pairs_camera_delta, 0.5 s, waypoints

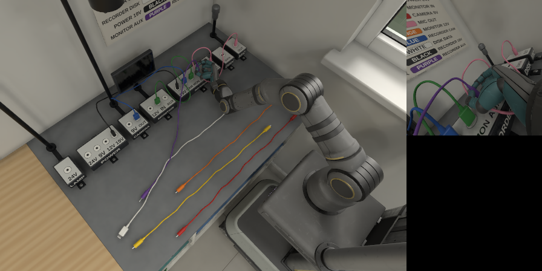R -29 -273 1009, -91 -34 24, 41 -85 33, 0, tips 15 29 90, 15 47 92, 5 38 53. Base. Camera 1655, 5 -44 -90

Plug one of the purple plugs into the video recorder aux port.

position x=+0 y=+5 z=+6 rotation rx=-0.2 ry=-0.2 rz=+0.0 grip=-1 thumb thumb_x=+3 thumb_y=+23 thumb_z=-15 index index_x=+5 index_y=-22 index_z=-18 middle middle_x=+0 middle_y=+0 middle_z=+0 | base forward=+0 left=+0 turn_left=+0.0
